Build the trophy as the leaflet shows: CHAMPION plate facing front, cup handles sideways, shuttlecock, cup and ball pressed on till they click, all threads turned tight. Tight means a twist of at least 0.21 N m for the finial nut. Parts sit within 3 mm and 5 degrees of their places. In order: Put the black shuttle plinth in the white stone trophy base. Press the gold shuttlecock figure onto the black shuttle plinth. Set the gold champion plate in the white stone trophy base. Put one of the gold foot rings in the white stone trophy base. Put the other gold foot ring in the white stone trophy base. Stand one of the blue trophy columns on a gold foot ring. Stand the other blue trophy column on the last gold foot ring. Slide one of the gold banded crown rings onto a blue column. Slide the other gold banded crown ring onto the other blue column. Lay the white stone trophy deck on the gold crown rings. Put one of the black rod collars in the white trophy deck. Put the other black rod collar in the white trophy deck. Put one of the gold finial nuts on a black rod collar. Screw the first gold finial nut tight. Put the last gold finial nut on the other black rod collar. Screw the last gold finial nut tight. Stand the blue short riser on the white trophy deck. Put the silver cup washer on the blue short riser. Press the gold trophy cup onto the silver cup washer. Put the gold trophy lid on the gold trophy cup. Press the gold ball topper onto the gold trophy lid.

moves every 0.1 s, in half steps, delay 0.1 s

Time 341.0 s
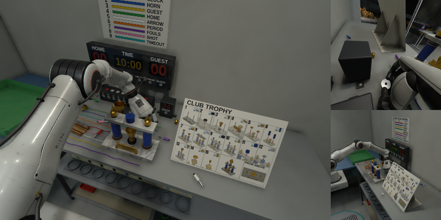C538 R493661426525594523558505418014t524542654i525592655m509562593r486558583l470559575e448554343

R499498498i500495499m500501497r499502498l500501498
R499490498
R499484498t500506498m500502498r499502498
R501476497t500504498i500497499
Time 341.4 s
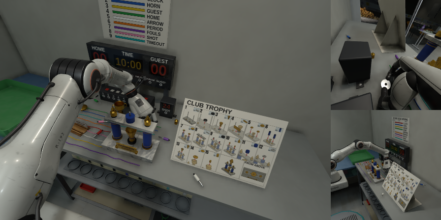C538 R493660426525594524558505419014t525541655i525591656m509563589r486560580l469560573e448553343

R501466497t500503499i500498500m500501501r500500501l501499501
R501452497m500499504r500499502l501498502
R500434496500502500500r500499503l501498503
R500420494500504500500m500499504r500500503
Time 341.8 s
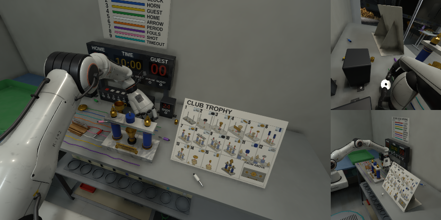C538 R493652426525594524558506419014t524542655i524591656m509563591r486560581l469558574e448549341

R499404492500506500500
R497396486498506501500t501504499i501497499m500501500r500501500
R494396481498506501500i501496498m500501498r500501498l500501499
R491398473498508501500t501505498i501495498m500501497r500501497l500501498
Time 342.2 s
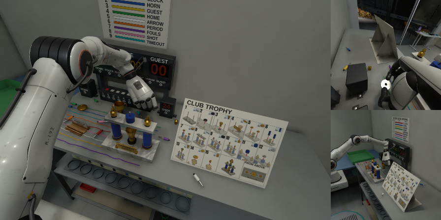C538 R493631424525594523555506417014t524542655i525591656m509563593r486560583l469558575e448539337

R486398465498508501500m500500497r500501497l500501498
R484404455498506501500t500506498l500501498
R480412445500506500500i500494498m500500498r499501498
R476420434498508501500
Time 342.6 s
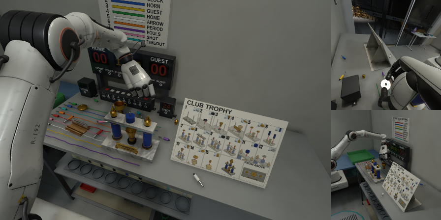C538 R489609416525594522551507414014t524542655i525591656m509563590r486561580l469559573e446527328

R471430423497508499500
R468442414497506499500
R465458406496506501500
R464468405496508501500
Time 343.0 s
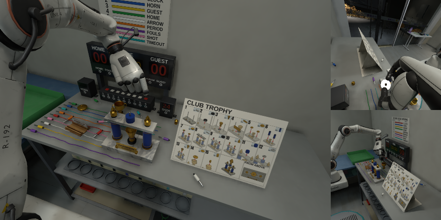C538 R482595399526594522547507412015t524541655i525591656m509564589r485561580l468560572e444512313

R465482406496508501500
R466494410496508501500
R475512428
R482528449496506501500
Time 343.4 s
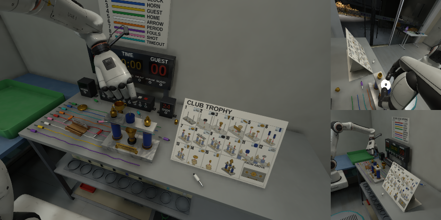C538 R475592380526594520544507410015t524541655i525591656m509564589r485561580l468560572e442502297

R491540471
R496538491
R501524497
hold
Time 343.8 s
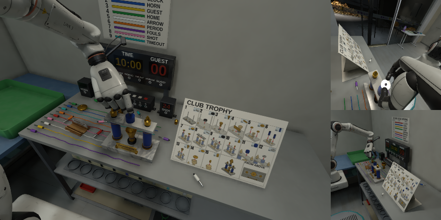C538 R473600375527595518542506409015t524541655i525591656m509564589r485561580l468560572e441501295

Ri501495498
Rt500504498i500497499
R501500497502500499500t500503499i500498499m500500503r500499502l501499502
R501508497507500495500m500499504r500499503l501498503
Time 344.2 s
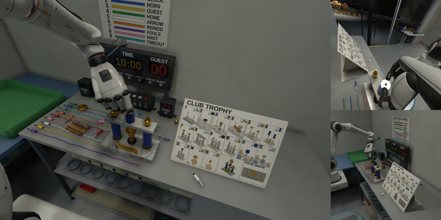C538 R473600375526595518541506409015t524541655i525591656m509564589r485561580l468560572e441502295

R500516496510500492500m500499504r500499503
R500516496506498493500r500499502l501499502
R501514497t501504498i501497499
R501514497t501505498i501496499m500501499r500500499l501501499
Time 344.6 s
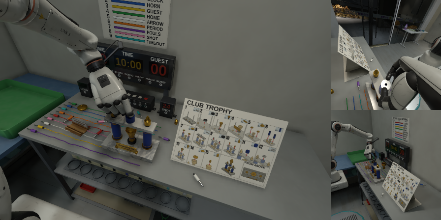C538 R473604375531592523542508410014t524541655i525591656m509563593r485559583l469558576e440501294

R503516497t501503499i501498499
R501520497m500500501r500501500l501500500
R501524497r500500501
R501522497
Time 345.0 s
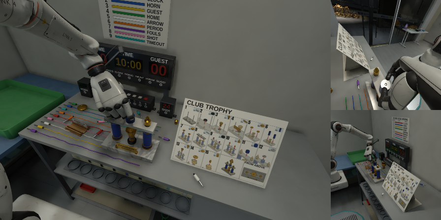C538 R473608375531592522542508410014t524541655i525591656m509563593r486560583l469558575e440502296

R501516497
R501508497l501500501
Ri500497499m500500501r500500501
R501502497
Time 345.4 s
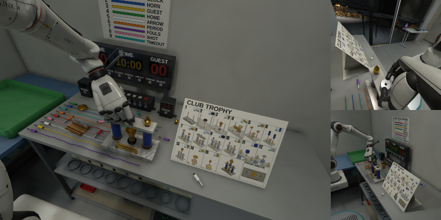C538 R473611375531592523542508410014t525542655i525591656m509563594r486560584l470558576e440503297

Rt500504499i500496499m500500499r500500499l500500499
Ri500495499m500501497r500501497l500501498
Rt500503499i501497499m500500498r500500498
R501500497t500501500i500499500m500500501r500500501l500500501
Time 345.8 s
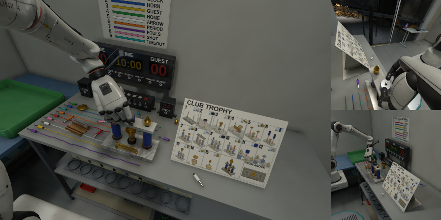C538 R473611375530592523542508410014t525542655i525591656m509563593r486560583l469558575e440503297

Rt500499500i500501500
R501498497t500498500i500502500m500500502
Rt500497500i500503500
Rt500497500i500503500l501500500
R501494497t499494500i499506500m500499503r500499502l501500502
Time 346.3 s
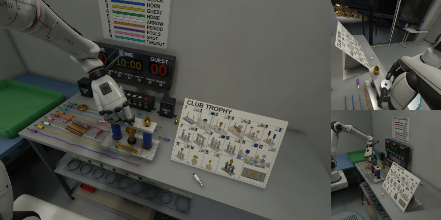C538 R473611375530593523542508410017t525540655i525593656m509563595r486560584l469558576e440503297

R501482497m500499506r500497505
R501472497t499496500m500499508r500498506l500500504
R501466497m500500507r500499506l500499502
R502470499502502499500r500500503l500499502
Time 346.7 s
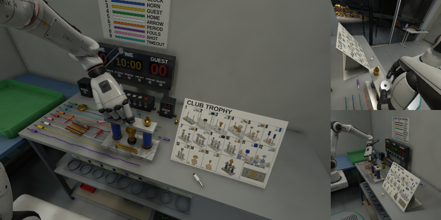C538 R473608375530593523543508410025t524534655i524599656m509562601r486557589l469558579e440502296

R502484499r500500503l500500502
Ri500501500r500500502l500500502
Rm500500501l500500502
hold
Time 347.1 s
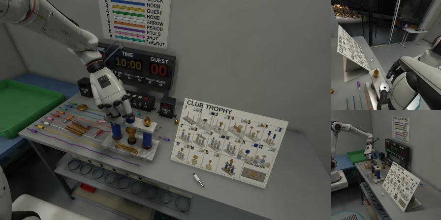C538 R474604375531592523542509410026t524533655i524600656m509562605r486557593l469557582e440501294

Ri499501502l501499501
Rt500495507i499508510m499500509l501499501
R501498497t500481519i502524521m498509537l501499501
Rt502466522i504538519m498546564l501499501
Rt499459512i509536509m501578560
Rt498471502m502570533l500500501
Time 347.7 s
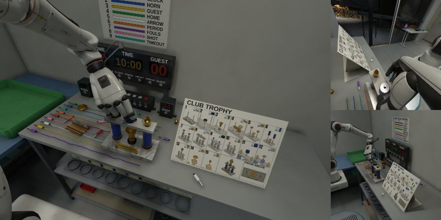C538 R474604375531592523542509410063t524515673i525626677m507571645r486557594l470556584e440501294

Rt497486498i506507499m501545507
Rt498494499i503504500m501518500
hold
Rm500503500
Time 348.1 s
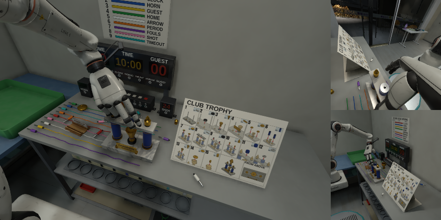C538 R474604375531592523542508410136t522486675i533647677m509646678r486557594l469556585e440501294

hold
R501494497500494500500t500509502i500497501m500497500
R502480499499482503500t500515502i500491501m500491500
R501466502497470503500t500516501i500488501m500488500
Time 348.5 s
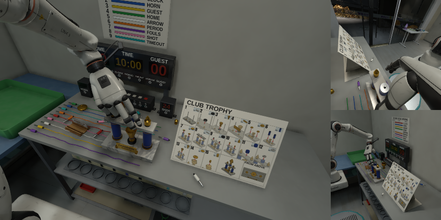C538 R474603375531592523544508410136t521486676i534647677m509648678r486557594l469556585e440501294

R498462505497466503500t500511500i500490500m500488500
R494468511497466503500t500509499i500491499m500488500
R492472518496464501500t500512500i500490500m500488500
R490476523496464501500t500513500i500490500m500488500
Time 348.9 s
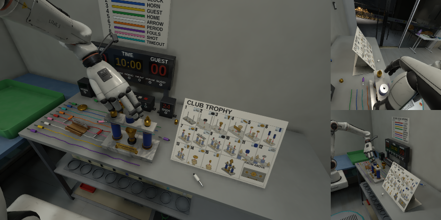C538 R472596377521594528564508424108t522504677i533633678m509633678r486557594l469556585e440498285

R489482526496466501500t500512500i500489500m500488500
R490484528496466501500t500508500i500490500m500488500
R489488530496466501500t500502500i500490500m500495500
R489490530496466501500t500502500i500496500m500495500
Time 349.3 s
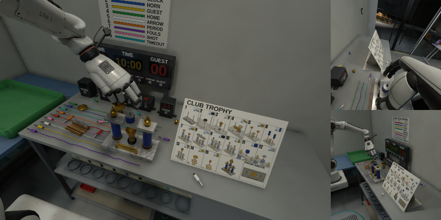C538 R470592383512595529582507444079t522518677i533619678m509618678r486557594l469556585e440497282

R487494531496464501500t500498500i500501500m500499500
R486496529498464501500t500503500i500500499m500497500r500500499l501500499
R486496529498466501500t500501500i500497500r500500501l501500500
R487496531496466501500t500503500i500498500r499500500
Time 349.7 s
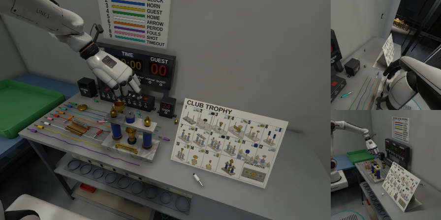C538 R466591390504596528594506468076t522518677i533616678m509614678r486557593l470556584e440497281

R487498533496464501500t499500500r500500501
R487500533498464501500i500499500
R487500531497464499500
R487500531497464499500
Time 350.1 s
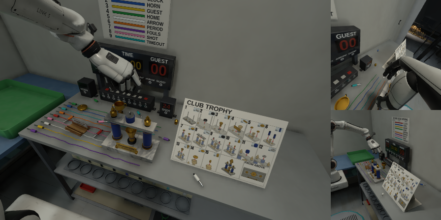C538 R462591398496597524600506494072t521520677i533614678m509613678r486557594l470556585e440497281

R489502530497466499500
R489504530497466499500
R487504531497466499500
R487504531499464498500
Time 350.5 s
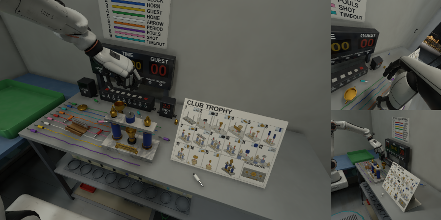C538 R459592405492598519598504521071t521520677i533613678m509613678r486557594l470555585e441497283

R487506531499464498500
R487508531499466498500
R487508531499466498500
R486510529499464498500
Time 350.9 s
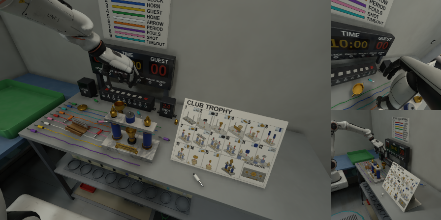C538 R456594412489599513588503546071t521520677i533613678m509613678r486557594l470555585e441498286

R486512529499464498500
R486512529499466498500
R487514527499466498500
R489516526499466498500
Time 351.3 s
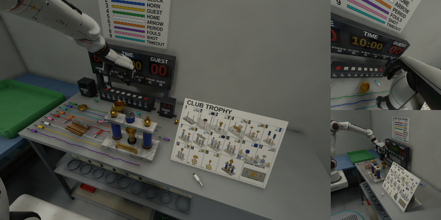C538 R452597419489599508572503569071t521520677i533613678m509613678r486557594l470555585e442500290

R489518526501466497500
R488520524501466497500
R488524520499466498500
R490526519499466498500
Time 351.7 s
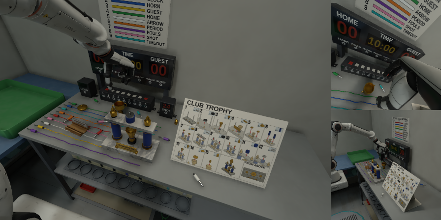C538 R450601425490599503554503584071t521520677i533613678m509613678r486557594l470555585e443502295

R492528518501466497500
R491530516501464497500
R493528514502464499500
R494530511504466499500
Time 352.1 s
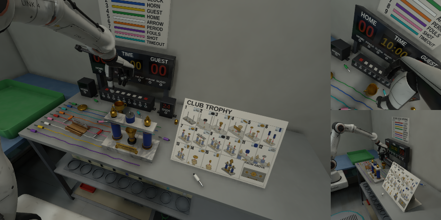C538 R447608430493600499526503597071t521520677i533613678m509613678r486557594l470555585e444504301

R495532509503466497500
R497534508501466497500
R498534505502466499500
R499536503502466499500
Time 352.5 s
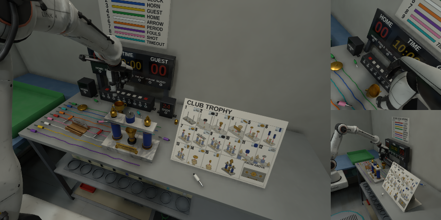C538 R446615432497600498499502600071t521520677i533613678m509613678r486557594l470555585e446508306

R498536501502466499500
R500536500504468499500
R499534498503478501500
R499530496501486502500
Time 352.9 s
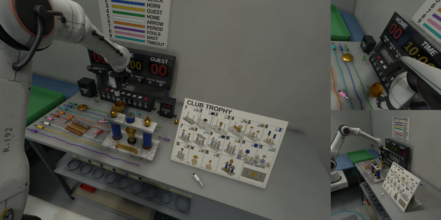C538 R445623434500600500473501596071t521520677i533613678m509613678r486557594l470555585e449512312

R501516497
hold
hold
R501520497
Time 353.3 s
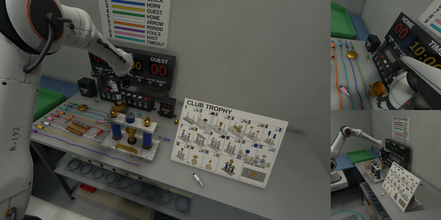C538 R445627434500600500467500594071t521520677i533613678m509613678r486557594l470555585e450513314

R501542497
R500554496
R501550497
R501540497
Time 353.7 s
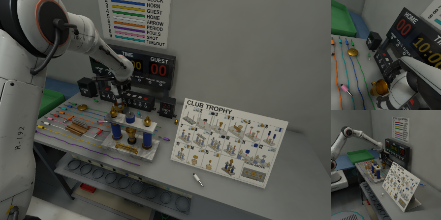C538 R445635434500600499467500594071t521520677i533613678m509613678r486557594l470555585e450516317

R501528497
R501512497
hold
R501498497
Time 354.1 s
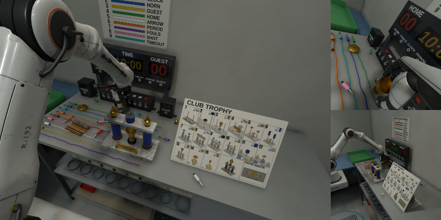C538 R445642434500600500467500594071t521520677i533613678m509613678r486557594l470555585e450518320

hold
Rt500503500i500497500m500497500
Rt500505500i500495500m500495500
R501496497i500495500m500495500
Rt500504500i500495500m500495500
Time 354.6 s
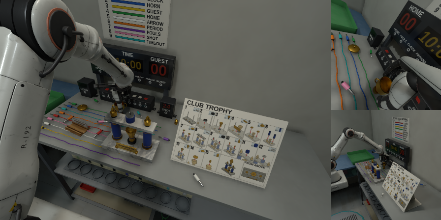C538 R445642434500600500467500594067t521522677i533610678m509610678r486557594l470555585e450518320

R501498497t500504500i500495500m500495500
Rt500504500i500495500m500495500
Rt500504500i500495500m500495500
Rt500504500i500495500m500495500
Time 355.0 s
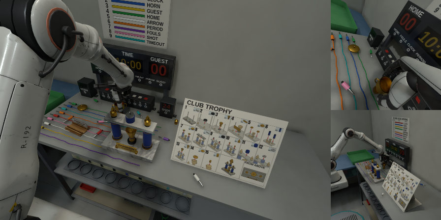C538 R445642433500600500467500594055t521527677i533604678m509604678r486557594l470555585e450518320

Rt500501500i500499500m500499500
Rt501514498i500494499m500494498r500500498l500500498
Rt502528494i499487497m500488496r500500496l500500496
Rt503539489i498481495m499483494r500500496l501500496
Rt503537489r500500496l501501496
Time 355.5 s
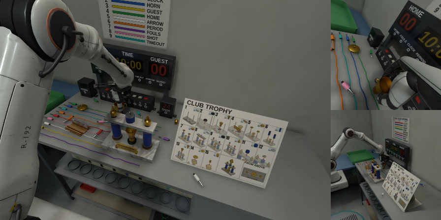C538 R445642433500600500467500594051t521530677i534602678m509601678r486557592l470556583e450518320

Rt504538489i497479495m499481494r500500496l501501496
Rr500500496
R499494498r500501496l500501497
R501478497r499501496l500501497
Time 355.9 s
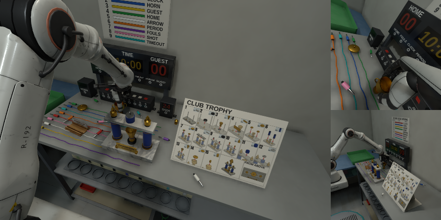C538 R445642433500600500467500594049t521531677i534602678m508600678r486557587l470557578e450518320

R501458497502502499500
R501434497502506499500r499501496l500501497
R500418496500510500500
R504402494500512500500
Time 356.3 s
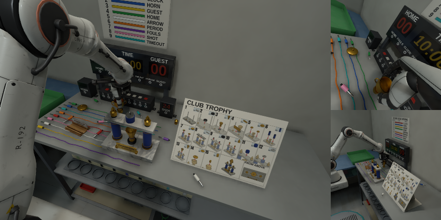C538 R445634433500600501469499595049t521531677i534601678m508600678r486558583l469558575e450515316

R506394489500514500500r500502498l500501499
R510392481498516501500
R513394473498518501500
R516396465500518500500
